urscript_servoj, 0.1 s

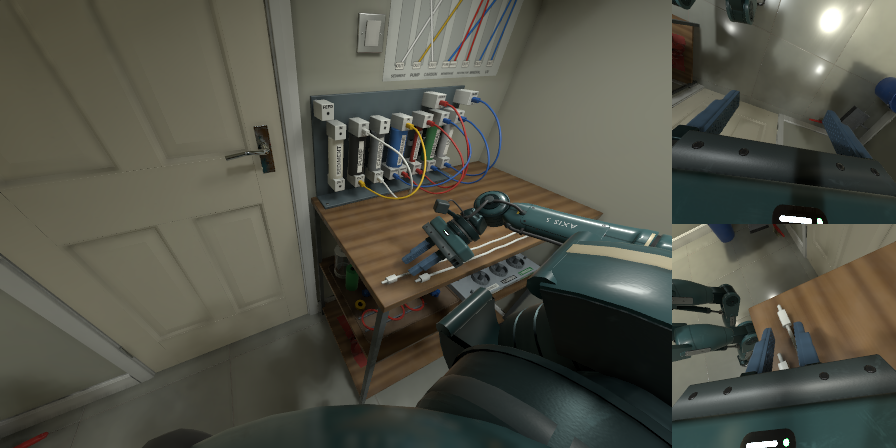R joints 107 114 -120 111 -53 66 -82, 302 -400 52, 29 68 -67, 92 -39 0, 27. L joints 153 89 -127 125 -73 110 -142, 301 378 210, 0 0 -100, 1 100 0, 110. Torso joints 318. Base. Head -34 38. Camera 101 -48 458, 65 -44 -61, -56 -83 0
servoj([1.8732, 1.9904, -2.0899, 1.9315, -0.9320, 1.1603, -1.4384]) # right
rq_move(193) # right
servoj([2.6746, 1.5508, -2.2176, 2.1790, -1.2790, 1.9257, -2.4733]) # left
rq_move(0) # left
set_torso([0.318])
set_base([0.000, 0.000, 0.0000])
set_head([-0.5915, 0.6621])

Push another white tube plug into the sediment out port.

servoj([1.8691, 1.9436, -2.1649, 1.9521, -0.9249, 1.0614, -1.4521]) # right
